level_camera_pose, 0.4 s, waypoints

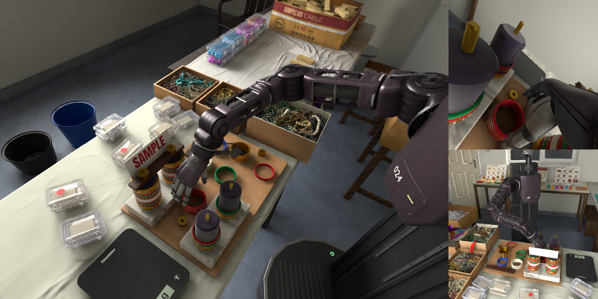R -38 613 403, 0 100 0, -59 0 -81, 78, tips 13 -6 104, 18 85 106, 4 85 105, -11 85 102, -23 85 88. Base. Camera 693, 6 73 68, 100 -8 0
R491653351500600500441500419078t500500500i500500500m500500500r500500500l500500500 B500500500

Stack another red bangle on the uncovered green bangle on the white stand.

R491661350500600500441500419079t500499500
